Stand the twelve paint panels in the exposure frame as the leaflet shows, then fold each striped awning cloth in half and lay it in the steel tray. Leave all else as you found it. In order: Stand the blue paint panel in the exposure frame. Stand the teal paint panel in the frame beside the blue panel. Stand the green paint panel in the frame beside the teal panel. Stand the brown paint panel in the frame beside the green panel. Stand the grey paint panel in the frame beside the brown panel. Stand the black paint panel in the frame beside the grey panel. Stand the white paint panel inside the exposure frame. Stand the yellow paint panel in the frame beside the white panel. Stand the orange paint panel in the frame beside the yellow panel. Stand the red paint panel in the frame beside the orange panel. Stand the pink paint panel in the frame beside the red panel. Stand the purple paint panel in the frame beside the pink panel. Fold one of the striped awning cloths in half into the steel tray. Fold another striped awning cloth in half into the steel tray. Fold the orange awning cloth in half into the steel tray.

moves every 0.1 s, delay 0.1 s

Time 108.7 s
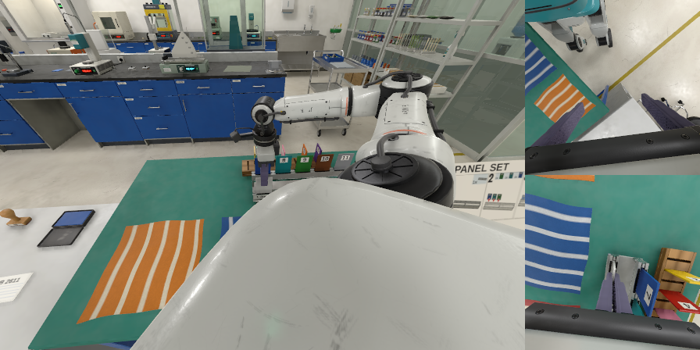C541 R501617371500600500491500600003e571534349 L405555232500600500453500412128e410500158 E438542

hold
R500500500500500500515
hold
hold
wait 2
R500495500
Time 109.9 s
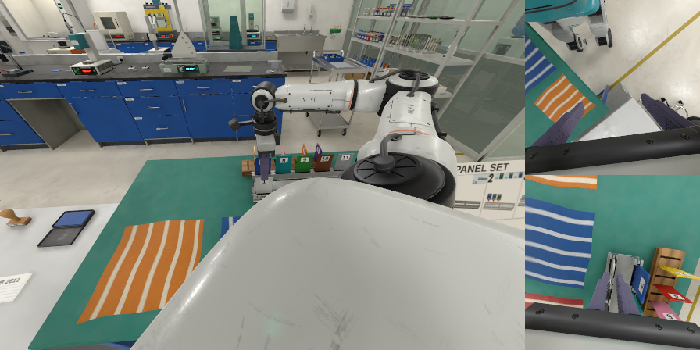C541 R501606371500600500491500600018e572533349 L405555232500600500453500412128e410500158 E438542

R500472500
R500478500500500500500
R500486500
hold
hold
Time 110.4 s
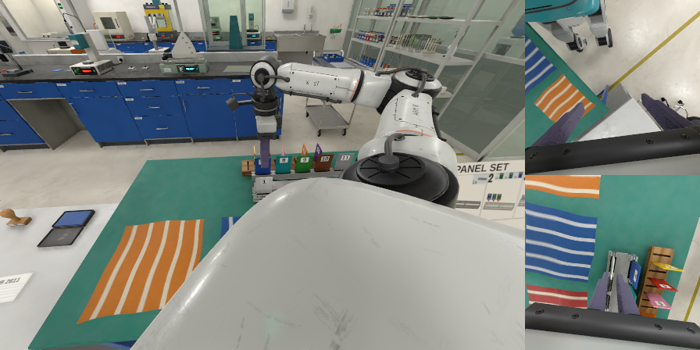C541 R501594371500600500492500600018e572533348 L405555232500600500453500412128e410500158 E438542

hold
hold
R499500504500505500500
R498500509500510500500
R497500513500514500500
R496501516500517500500
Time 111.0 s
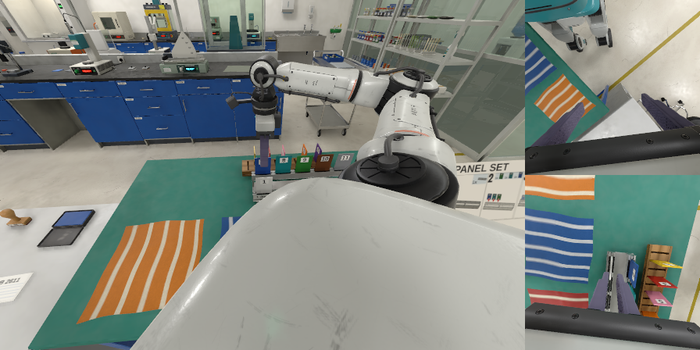C541 R500594373500600500500500600018e571533349 L405555232500600500453500412128e410500158 E438542

R496500517500518500500
R496500517500517500500
R496500517500518500500
R496500517501518500500
R497500517501518500500
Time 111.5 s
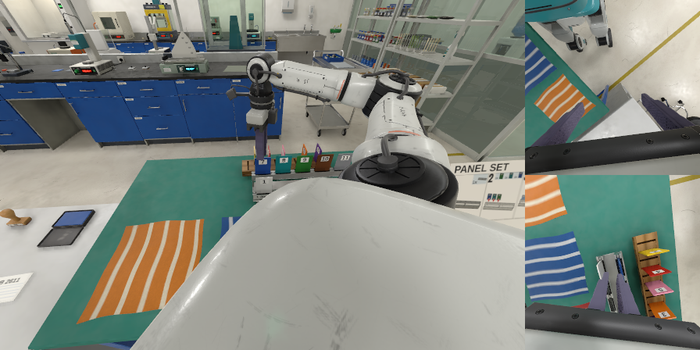C541 R498594382500600499532501595018e566536352 L405555232500600500453500412128e410500158 E438542

R496500517500518500500
R496500518500518500500
R496500517501518500500
R496500516501518500500
R496500517500517500500
